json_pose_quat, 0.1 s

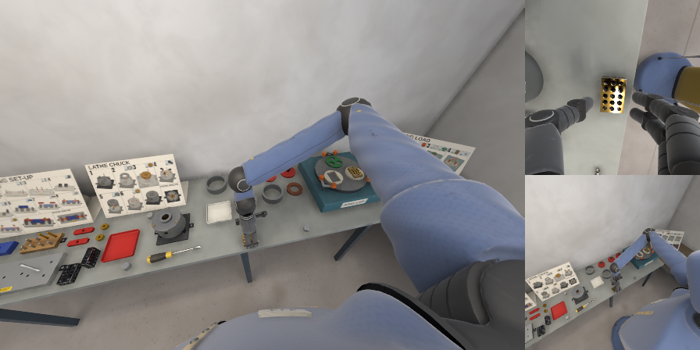R 511 -36 66, 1 0 -100, -100 -6 -1, 62, tips 0 -43 177, 15 42 178, -15 41 178. Base. Head -12 46. Camera 136 -22 857, 68 -14 -72, -21 -98 0
{"arm": {"position": [0.511, -0.036, 0.066], "rotation": [0.003, -0.727, 0.687, -0.001], "gripper": 0.062, "thumb": [0.000, -0.043, 0.177], "index": [0.015, 0.042, 0.178], "middle": [-0.015, 0.041, 0.178]}, "base": [0.000, 0.000, 0.000], "head": [-0.211, 0.803]}

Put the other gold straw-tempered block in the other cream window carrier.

{"arm": {"position": [0.511, -0.037, 0.047], "rotation": [0.002, -0.727, 0.687, -0.002], "gripper": 0.061, "index": [0.015, 0.041, 0.179], "middle": [-0.015, 0.041, 0.179]}, "head": [-0.208, 0.804]}
